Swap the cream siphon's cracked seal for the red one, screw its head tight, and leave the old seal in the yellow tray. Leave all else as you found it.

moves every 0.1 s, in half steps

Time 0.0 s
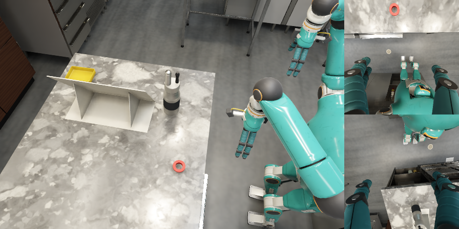C555 R622658433500600500476500403126t500425646i512574647m488574647e677634470 L565674354500600500523500597126t500575645i512426647m488426647e600638293

hold
R502492499 L502492499e492504498
R506476498501500502500e511476495 L506472498501500502500e481506496
R508458497501500504500e515460494 L506452498501500504500e480498499
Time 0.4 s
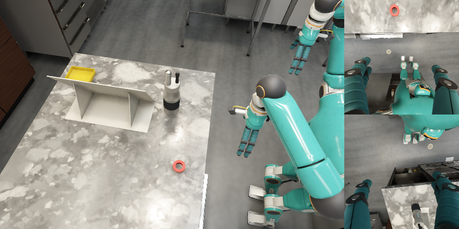C555 R623654432499600500476500403126t500425646i512574647m488574647e678632469 L566670354499600500523500597126t500575645i512426647m488426647e599639292

R509446496e511454495 L506442498e487488506
R506444498501500502500e501456497 L504442499501500502500e494480512
R503452501e494464502 L503452501e501478512
R510452498501500504500e504466502 L500462500e506478513
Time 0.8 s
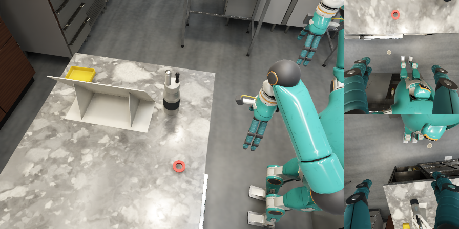C555 R625642432498600501476500403126t500425646i512574647m488574647e679623468 L567657354498600501523500597126t500575645i512426647m488426647e597635294

R533440492502500510500e534460496 L496472501499500498500e511478516
R540446492502500510500e552456491 L491490501498500497500e517478517
R524474496502500506500e534474493 L488508504499500496500
R502500499 L490514502
